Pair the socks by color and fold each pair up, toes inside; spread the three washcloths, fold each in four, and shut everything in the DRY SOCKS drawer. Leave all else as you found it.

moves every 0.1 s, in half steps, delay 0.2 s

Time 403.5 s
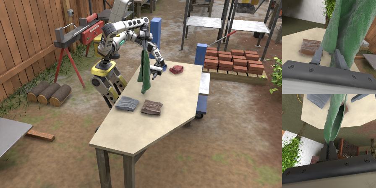C534 R511663627505571430584535541004e451627622 L521723631456521412410500544036e531710750

L501500502
hold
hold
hold
hold
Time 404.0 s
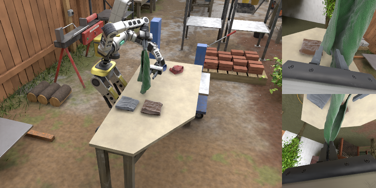C534 R511663627505571430584535541004e451627622 L522723632456521412410500545036e531710751

hold
hold
hold
hold
hold
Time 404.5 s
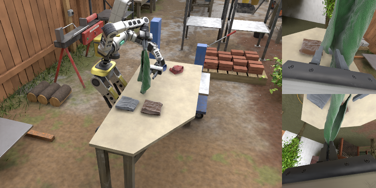C534 R511663627505571430584535541004e451627622 L522723632456521412410500545036e531710751

hold
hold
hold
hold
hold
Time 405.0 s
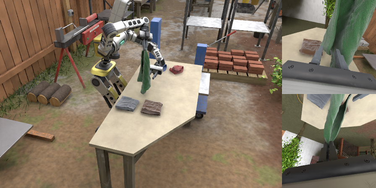C534 R511663627505571430584535541004e451627622 L522723632456521412410500545036e531710751

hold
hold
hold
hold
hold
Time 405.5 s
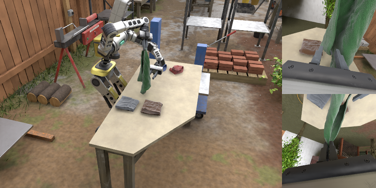C534 R511663627505571430584535541004e451627622 L522723632456521412410500545036e531710751

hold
L501500497
L500502493
L498504487
L497506485
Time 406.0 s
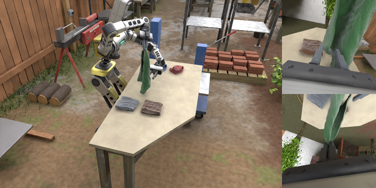C534 R511663627505571430584535541004e451627622 L522723632456521412410500545036e531710751

L497504485
L499504484
L498506482
L498506482
L498504487
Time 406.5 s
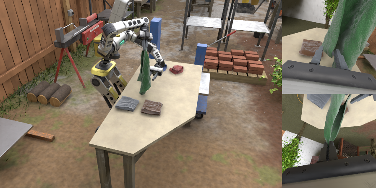C534 R511663627505571429584535541004e451627622 L522724628456521412411500545036e529710747

L499502491
hold
hold
hold
hold
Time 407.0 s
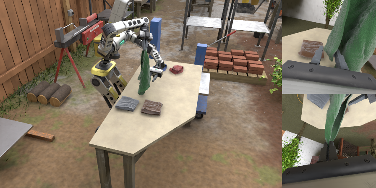C534 R511663627505571430584535541004e451627622 L521725625456521412411500545036e528711743

hold
hold
hold
hold
hold
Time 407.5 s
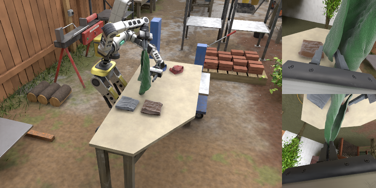C534 R511663627505571430584535541004e451627622 L521725625456521412410500545036e528711743

hold
hold
hold
hold
hold
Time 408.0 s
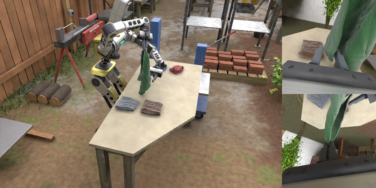C534 R511663627505571430584535541004e451627622 L521725625456521412410500545036e528711743

L500500500500500500494
hold
hold
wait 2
L500500500500500500494
hold
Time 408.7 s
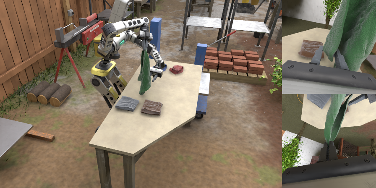C534 R511663627505571430584535541004e451627622 L521725625456521412410500545032e528711743

L500500500500500500494
hold
L500500500500500500494
hold
L500500500500500500495
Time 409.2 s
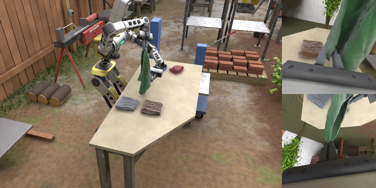C534 R511663627505571430584535541004e451627622 L521725625456521412410500545020e528711743

hold
L500500500500500500497
hold
hold
hold
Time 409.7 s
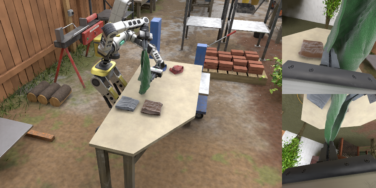C534 R511663627505571430584535541004e451627622 L521725625456521412410500545004e528711743

L500500500500500500497
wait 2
L500500500500500500504
hold
L501500504502500499500
R499504503503496501500 L502500518505498497500
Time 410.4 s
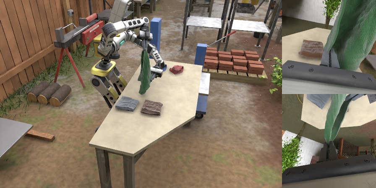C534 R511663627505571430584535541004e451627622 L521725625456521412410500545003e528711743

R500506507507490500500 L507500536510496493500e529474541
R500510512511484498500 L513500556515494490500e539456560
R500510512512480497500 L515496567518494488500e540438569
R500512512515478497500 L515494571518494488500e535430568
R502512513515478497500 L514492572520494487500
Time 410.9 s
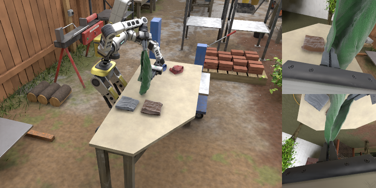C534 R511665629511575434580532550004e449628620 L523725634461531413409501541003e533705751

R500512512515480497500 L513488571518494488500
R500510512513482498500 L513484571517494489500
R499510510513482498500 L512482569517494489500
R500510512512482500500 L512476569517494489500e500420550
R499510510511484498500 L511472567517494489500e493418548
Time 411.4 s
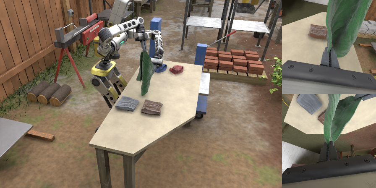C534 R511668632524582448570523568004e444632614 L527722654471548418407505536003e540686769

R501510509511484498500 L509468566517494489500e487424546
R501510509513482498500 L507466562517494489500e483432547
R500510512513482498500 L508462559515494490500e478434543
R499510510511482498500 L507460558515494490500
R501508509511482498500 L506458556517494489500
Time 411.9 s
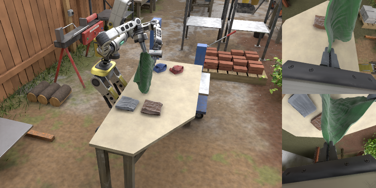C534 R511671635533587462558513580004e441637609 L529714671481563424406510532003e537666782

R502508511513482498500 L505454554518494488500
R500510512513482498500 L502450554517494489500
R500510512512482497500 L500446550517494489500e465448530
R500512512512482497500 L497444547517492489500
R500512512515478497500 L498444544520492487500
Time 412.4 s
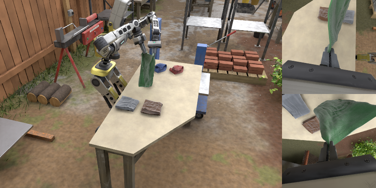C534 R511673637539589478544503590004e438643605 L530701686492575434405515528003e530651793

R500512514516476499500 L499444542522492486500
R500514514518474498500 L496440538523490485500
R500516514517476496500 L494442535523490485500e459448496
R500512512512480497500 L493454526520494487500e464456492
R501508509509486499500 L495468518513496491500
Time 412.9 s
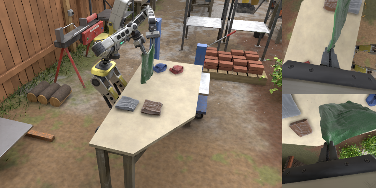C534 R512677641544590499524489596004e434651600 L530685698508586450405522524003e520638797

L498484508
R500500500502498499500
L500500500500500500500
hold
hold
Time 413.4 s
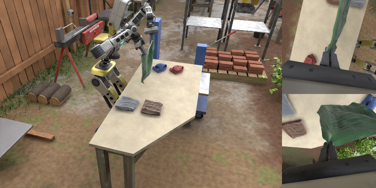C534 R512678642545589508516483597004e432655598 L529680701513589457406525523003e514631796

hold
hold
hold
hold
hold
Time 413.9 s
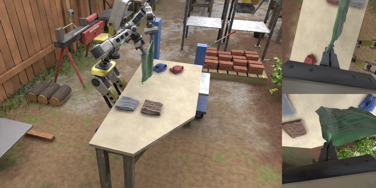C534 R512678642545589508516484597004e432655598 L529680701513589457406525523003e514631796

hold
hold
hold
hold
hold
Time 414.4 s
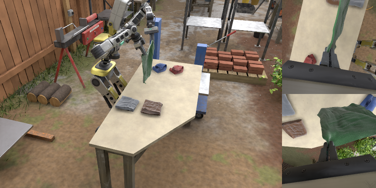C534 R512678642545589508516484597004e432655598 L529680701513589457406525523003e515631796

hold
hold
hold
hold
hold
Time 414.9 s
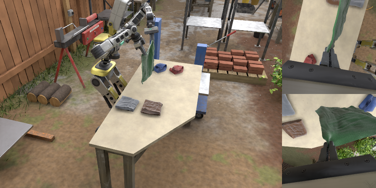C534 R512678642545589508516484597004e432655598 L529680701513589457406525523003e515631796

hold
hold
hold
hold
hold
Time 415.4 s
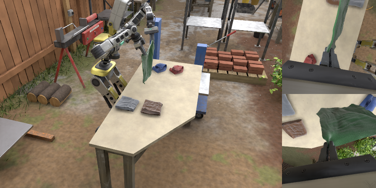C534 R512678642545589508516484597004e432655598 L529680701513589457406525523003e515631796

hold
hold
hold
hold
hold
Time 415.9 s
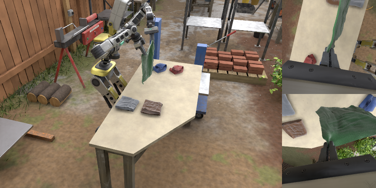C534 R512678642545589508516484597004e432655598 L529680701513589457406525523003e515631796

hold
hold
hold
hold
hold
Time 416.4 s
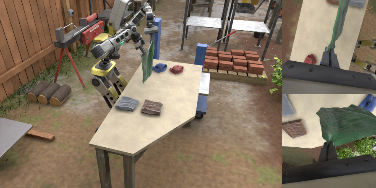C534 R512678642545589508516484597004e432655598 L529680701513589457406525523003e515631796

R489506505502500503500 L489504505
R475510509502500506500 L477510508501500502500
R460516512503500508500 L463516512
R454522513504500509500e476510496 L453520516501500504500
R451526513505500511500 L450524516
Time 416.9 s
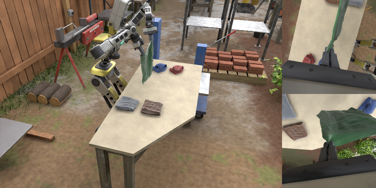C534 R508680644542590508517483597004e432655598 L525681702513590458406524523003e514631797

R454528513505500511500 L455528515501500504500e488496510
R457532514503500512500 L457530514503502505500
R458534513504500514500 L457534514503502508500
R466536510505500511500 L463534510502502506500
R478538507504502509500 L476536506502502506500
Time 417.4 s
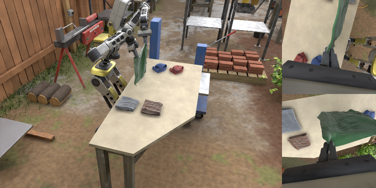C534 R496687647533594511519482597004e426659597 L513688706509591459405520524003e512631801

R496538501 L494536502
R512536497500502500500 L511536498e509504492
R522534493499502496500 L520536494
R525534491500502493500 L524534494
R534532490500502493500 L532532491501500502500
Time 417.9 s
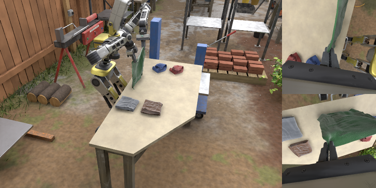C534 R494697648529595513521481596004e425664596 L510698707505591459405517525003e514632800

R540530488498502494500 L540528488502500503500
R546530487498502494500 L546530487501500504500
R548532485498500494500e520492501 L546532487501500504500e525520484
R548536485498500497500 L546536487501500504500e523520480
R548538485497500499500 L546538487502500506500
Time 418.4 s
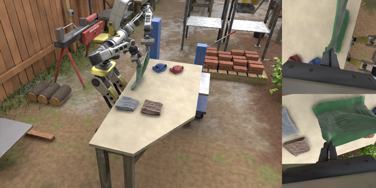C534 R504706645534593511522480596004e428666595 L520707704503592460404514526003e520637796

R548544485497502499500 L546544487502500506500
R548548485497502499500 L547546488502498506500
R546548487496500501500 L546548487502498506500
R548548485 L546548487
R548548485498500501500 L546548487502500503500e523530473
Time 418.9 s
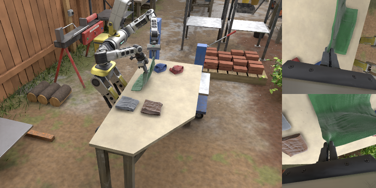C534 R517718641534594509522483596004e437664596 L533718700498592461404508525003e527645791

R545550485499502503500 L546548487503500505500e521530470
R544550488499500506500 L544550488503500505500
R544550488499500506500 L542550487503500505500
R543548486498500504500e548502514 L542548487503498505500
R542548487498500504500 L542546487502498503500
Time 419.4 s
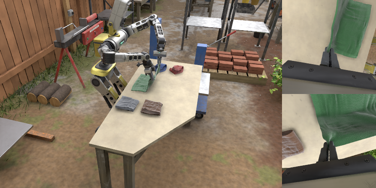C534 R529731637531595507522485596004e450664598 L545732697493593464403503526003e534654783

R543544489498500504500 L543546489501500504500
R543544489499500506500 L543544489502500506500
R543542486499500506500 L542544487503498505500
R542542487499500506500 L541542485503498505500e508538461
R540540488499500506500 L540540488503500505500e505536463
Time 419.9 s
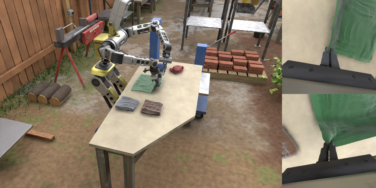C534 R541744634526596506523488597004e463667602 L556744693489593466403498525003e538666776

R538538489499500506500 L537536490503500505500
R534534490499500506500 L532532491
R529530490499502506500 L529530490501500502500
R526526492499500506500 L526526492501500502500
R522524493500500507500 L522522493499500503500
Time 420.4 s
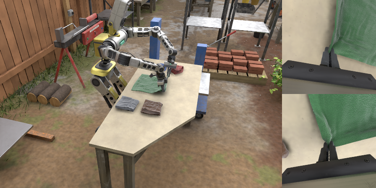C534 R551754631521598505523490597004e475673608 L566754691485594468403493525003e539677767

R517518493499500506500 L516516495
R512512497 L511510498
R506506498498500501500 L504504499
hold
hold
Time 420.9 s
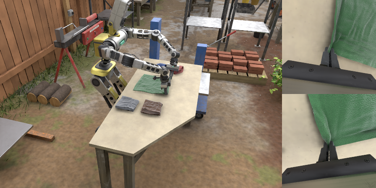C534 R556759630516599505524491597004e481678612 L571759689484593468404492525003e539683761

L500500500
R500500500500500500532 L502500499501500502533
R499500498 L504500499
R498500494 L506500498
R498498489 L511500498
R497498485 L512500497
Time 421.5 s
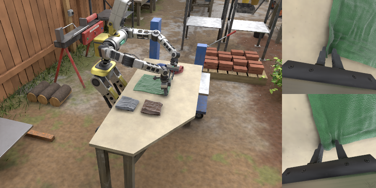C534 R556759629516599504524492597036e481678613 L571759689483593469404491525033e539684761

R495498482 L517498496501500497500
R494498480 L523496495498498494500
R496494479 L526492492496498491500
R497488478 L528490491495498492500
R498480482500492500500 L523482492495500492500
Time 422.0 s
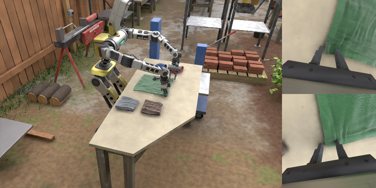C534 R555759625516599504524492597036e480678611 L575758688485594468403493525036e538686758

R500474488500484500500 L514478493496500493500
R503468493497476499500 L508470495496500498500
R505466497496468498500e499492498 L505470497497502499500e501482497
R504476499498464497500e497490499 L503478498
R503488501499464498500e500500500 L501488497498502501500
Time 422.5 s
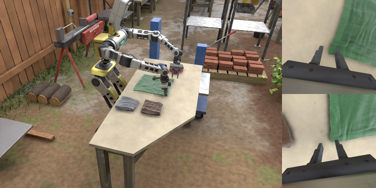C534 R554753621516599505513492599036e478676610 L580753686491593464403500524036e538684758

R503494501499464498500e500504500 L499494498
R503496501499462498500 L500494500
R503494501498462497500 L500494500
R504496502496464498500 L500494500499502498500
R504496502496464498500 L499496498
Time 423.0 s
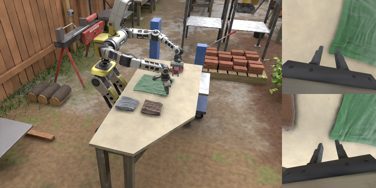C534 R555749621515598509479494598036e478676610 L581749686490592463403500526036e538682757

R502496503498462497500 L499496498498502501500
R501498502499462498500
R504498502497464499500 L498498501
R503496505496464498500 L498496501
R503496505498462497500
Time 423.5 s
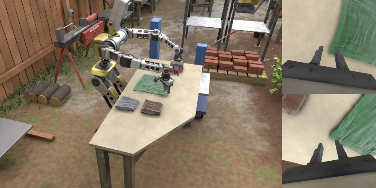C534 R556748622514598512447497585036e478677610 L580748686489592462404500527036e538682758

R501498504499462498500 L497498499498502501500
R502500506499464498500 L497498499
R502500506498464497500
R502498506498462497500 L497498499
R502498506496462498500
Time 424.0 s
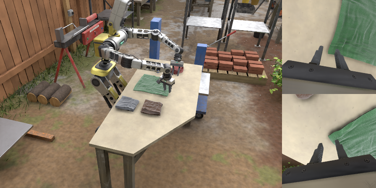C534 R557747623511598514421500562036e480679611 L580748686488592462404499528036e538681758

R503500508497464499500 L498500501497502499500
R502500506499472498500 L497500502
R501500504499480498500
R498500501499488498500
R500502500500496500500
